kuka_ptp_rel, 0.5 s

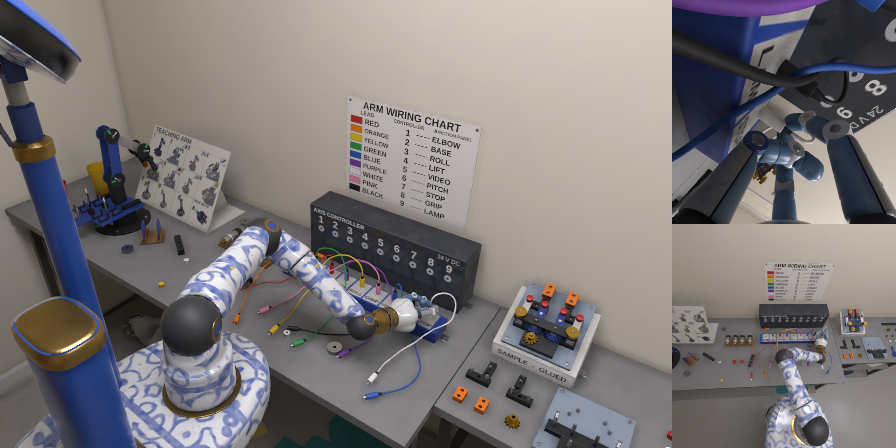R joints -26 88 -54 107 9 -63 59, 674 -197 870, 93 -26 -27, 26 -7 96, 15, tips 0 28 101, 7 5 144, -8 6 145. Torso joints 577. Base. Camera -372 -681 1841, 67 52 -53, 62 -79 1

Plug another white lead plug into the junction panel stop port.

PTP_REL {A1 -0.04, A2 -0.48, A3 -0.07, A4 0.34, A5 -0.33, A6 -0.03, A7 -0.05}
GRIP(18.0)
